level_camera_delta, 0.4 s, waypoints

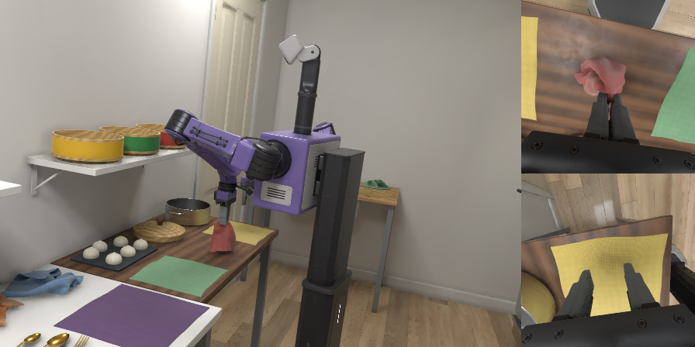R 11 545 2177, 0 100 0, 95 0 -30, 45. L -82 532 1804, 0 100 0, -30 0 -95, 8. Base. Camera 1457, 2 18 98, 99 -11 0

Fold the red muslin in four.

R500500500 L538550487500500500497
